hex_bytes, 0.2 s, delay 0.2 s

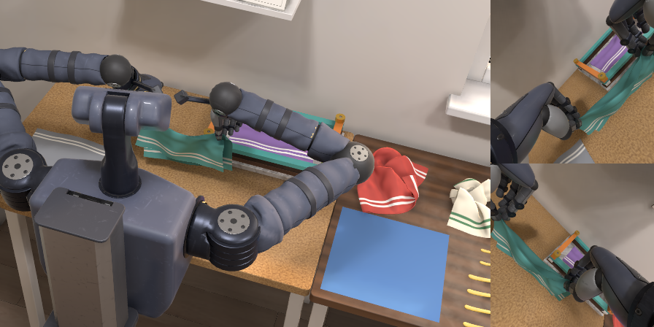R 31 1184 1359, 1 100 3, 8 -3 100, 0, tips 15 30 123, 20 44 123, 3 43 123, -12 47 122, -27 49 109. L -146 1185 1416, 1 100 4, -51 4 -86, 0, tips 16 -27 123, 20 -39 121, 5 -40 121, -12 -47 122, -28 -49 110. Base. Camera 2144, 5 69 72, 100 -8 0

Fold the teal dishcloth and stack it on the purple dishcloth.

7817FA7D0800800800FFF8008008008008008008008008008008008008008008008707D97D1800800800FFF800800800800800800800800800800800800800800800800800800
